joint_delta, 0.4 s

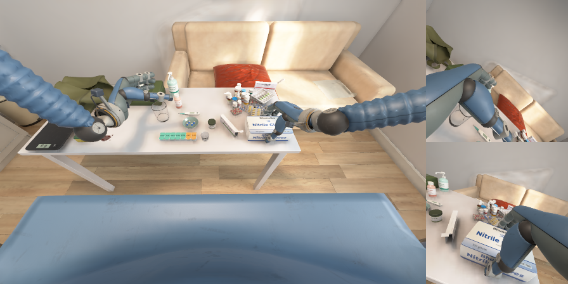R joints 120 57 25 130 5 40 -52, 599 -283 46, 18 27 -95, 98 -3 18, 117, tips 26 2 198, 36 144 200, 7 144 200, -22 144 193. L joints 128 29 2 131 -34 75 61, 675 237 232, 57 -79 -23, -81 -58 -3, 154, tips 26 17 196, 37 -167 199, 7 -168 200, -22 -169 194. Torso joints 154. Camera 93 -2 609, 59 0 -81, -1 -100 0

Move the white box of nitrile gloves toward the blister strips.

R497501501499497500501502t500498500i500502500m500502500r500502500 L500500500500499500500500
